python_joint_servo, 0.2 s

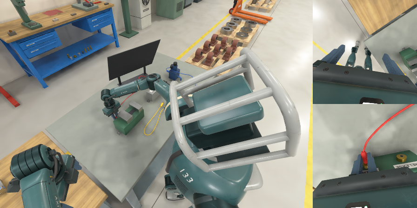R joints 50 69 -60 80 -98 83 50, 435 -480 926, -7 6 -100, -68 -74 0, 14. L joints 112 14 -89 77 -71 101 -115, 477 28 1236, 0 0 -100, 0 -100 0, 110. Torso joints 490. Base. Camera 222 187 1777, -7 -66 -74, -99 12 -1
right.servo_j([0.873, 1.205, -1.046, 1.388, -1.707, 1.456, 0.870])
right.gripper.move(0.014)
left.servo_j([1.954, 0.251, -1.547, 1.341, -1.232, 1.766, -2.013])
left.gripper.move(0.110)
torso.move(0.490)
base.move(0.000, 0.000, 0.000)

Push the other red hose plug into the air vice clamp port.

right.servo_j([0.869, 1.207, -1.048, 1.409, -1.680, 1.484, 0.882])
right.gripper.move(0.000)
left.servo_j([1.955, 0.260, -1.545, 1.354, -1.230, 1.765, -2.009])
